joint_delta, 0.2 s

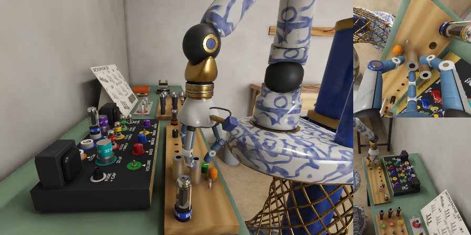R joints -62 21 -33 123 18 40 17, 367 204 90, -1 0 -100, 100 0 -1, 37, tips 0 -26 146, 23 13 146, -23 13 147. Torso joints 555. Base. Camera 435 577 318, -5 -95 -32, -100 5 1

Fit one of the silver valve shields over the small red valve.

R504505504502505493496499i500500500m500500500 B500500500
